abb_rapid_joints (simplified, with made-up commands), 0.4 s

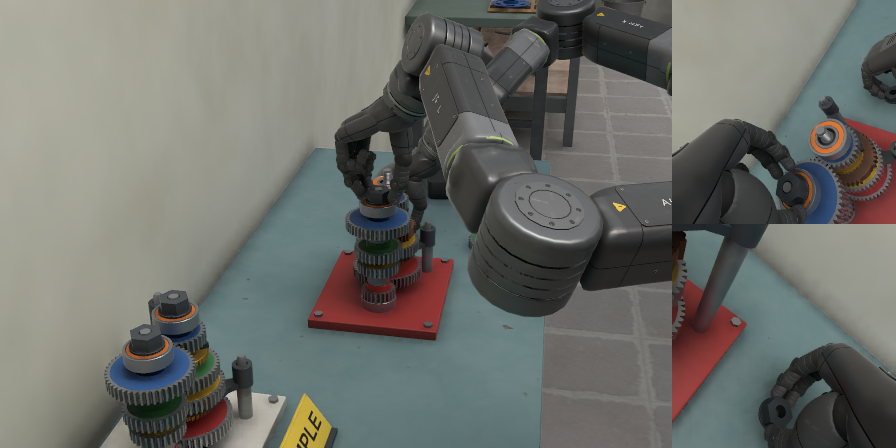R joints 107 44 -111 112 -126 64 -100, 536 -160 836, 0 0 -100, 100 0 0, 23, tips 14 28 124, 24 65 125, 6 65 125, -10 43 56, -22 42 51. L joints 101 36 -72 105 74 -80 39, 522 74 1003, 0 0 -100, -87 49 0, 34, tips 15 -22 124, 24 -71 125, 6 -71 125, -10 -40 66, -22 -39 60. Torso joints 203. Base. Camera 326 1105 1435, 22 -88 -42, -97 -23 -2
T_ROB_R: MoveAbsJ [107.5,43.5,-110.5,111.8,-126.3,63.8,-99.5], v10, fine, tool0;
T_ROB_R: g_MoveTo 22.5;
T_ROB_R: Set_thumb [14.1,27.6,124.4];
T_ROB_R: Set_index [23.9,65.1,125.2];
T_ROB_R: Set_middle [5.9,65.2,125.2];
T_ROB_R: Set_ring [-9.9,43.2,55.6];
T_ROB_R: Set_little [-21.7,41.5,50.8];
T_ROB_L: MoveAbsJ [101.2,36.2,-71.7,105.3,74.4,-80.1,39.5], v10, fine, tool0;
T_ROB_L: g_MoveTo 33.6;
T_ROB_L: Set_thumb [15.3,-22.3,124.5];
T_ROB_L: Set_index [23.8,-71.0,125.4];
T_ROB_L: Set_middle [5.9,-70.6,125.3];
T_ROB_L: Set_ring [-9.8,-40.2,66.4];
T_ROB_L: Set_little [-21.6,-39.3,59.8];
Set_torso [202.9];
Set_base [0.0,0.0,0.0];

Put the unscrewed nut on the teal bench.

T_ROB_R: MoveAbsJ [107.6,43.5,-110.5,111.8,-126.2,63.8,-99.6], v10, fine, tool0;
T_ROB_R: g_MoveTo 28.4;
T_ROB_R: Set_thumb [13.8,24.3,124.5];
T_ROB_R: Set_index [24.1,69.0,125.3];
T_ROB_R: Set_middle [5.9,69.4,125.4];
T_ROB_R: Set_ring [-10.1,43.5,55.4];
T_ROB_R: Set_little [-21.3,41.5,50.8];
T_ROB_L: MoveAbsJ [101.2,36.3,-71.8,105.4,74.4,-80.1,39.5], v10, fine, tool0;
T_ROB_L: g_MoveTo 9.5;
T_ROB_L: Set_thumb [15.4,-29.2,124.5];
T_ROB_L: Set_index [23.8,-63.0,125.4];
T_ROB_L: Set_middle [5.9,-62.9,125.3];
T_ROB_L: Set_ring [-9.9,-40.2,65.5];
T_ROB_L: Set_little [-21.4,-39.3,59.9];
Set_base [-0.1,0.1,0.0];
